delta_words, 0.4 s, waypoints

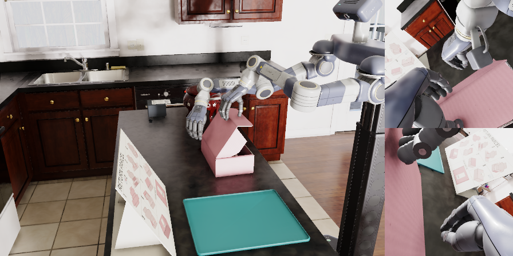R 21 634 1479, -3 99 -10, -33 -10 -94, 0, tips 15 43 124, 22 53 126, 4 51 125, -13 51 122, -27 53 109. L 164 528 1462, 7 100 1, 98 -7 21, 50, tips 15 -14 125, 21 -79 125, 4 -80 126, -12 -80 122, -28 -81 109. Base. Camera 750, -1 37 93, 100 2 0

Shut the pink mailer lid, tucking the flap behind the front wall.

R right 6 down 23 near 1 ccw 1t501504499i499496499m500499500r500501500l500500500 L right 22 down 27 away 5 tipnear 1 tipleft 6 open 1t500500500i500500500m500500500r500500500l500500500 B500500500
